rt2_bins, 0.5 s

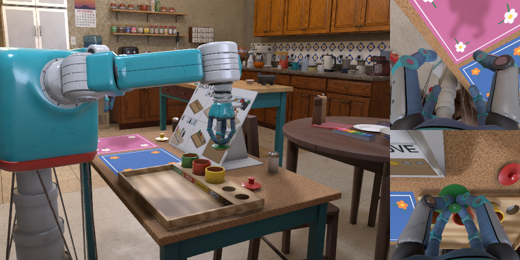R 500 -284 899, 1 1 -100, -84 -54 -2, 11, tips 0 -12 123, 11 0 122, 0 12 123, -13 0 123. L 347 251 952, -1 1 -100, 100 0 -1, 75, tips 0 44 123, 44 0 123, 0 -44 123, -44 0 123. Base. Camera -313 -1093 1183, 64 74 -21, 76 -65 1

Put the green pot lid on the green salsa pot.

0 81 177 125 128 128 128 255 128 128 128 128 128 128 128 128 128 128 128 128 128 128 128 128 128 128 102 128 128 128 128 128 128 128 128 128 128 128 128 128 128 128
